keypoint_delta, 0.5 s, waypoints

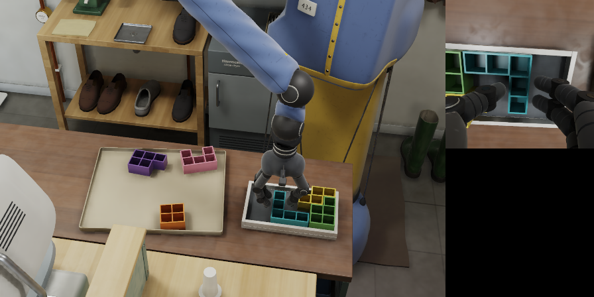R 160 1191 1076, -1 100 0, -99 -1 16, 38, tips 0 -31 177, 15 30 178, -15 30 178. Base. Camera 1266, 0 68 73, 100 -1 0

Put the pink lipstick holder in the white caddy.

R500498500495499501504499499t500500500i500500500m500500500 B500500500
